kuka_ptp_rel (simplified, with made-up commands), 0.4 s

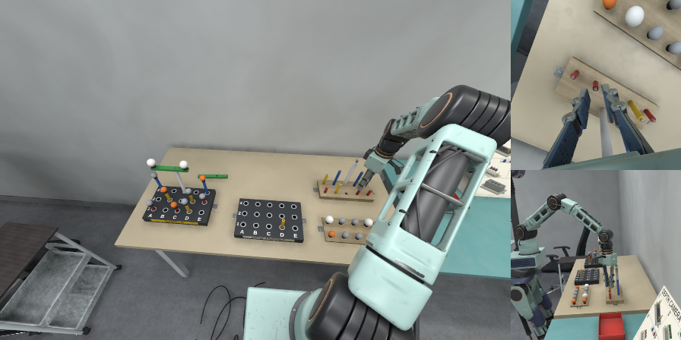R joints 35 55 10 77 -11 50 -67, 551 -289 95, -1 0 -100, -70 71 1, 25. Torso joints 422. Base. Camera -1 141 758, 67 5 -74, 7 -100 0

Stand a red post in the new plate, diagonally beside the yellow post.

PTP_REL {A1 -0.01, A2 0.96, A3 -0.12, A4 -0.26, A5 -0.12, A6 -0.69, A7 -0.01}
